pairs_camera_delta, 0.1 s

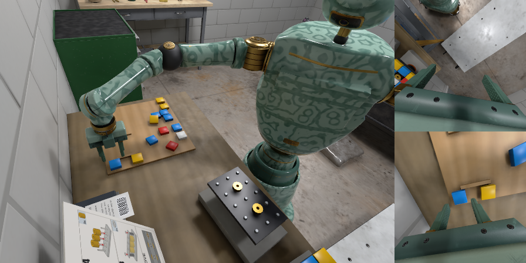R -288 80 713, -7 75 66, 90 -24 37, 50. L 583 212 381, -7 74 67, 91 32 -25, 110. Base. Camera 625, 7 -74 -67

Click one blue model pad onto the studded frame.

R: position x=-1 y=+4 z=+4 | L: position x=+0 y=+0 z=+0 | base forward=+0 left=+0 turn_left=+0.0
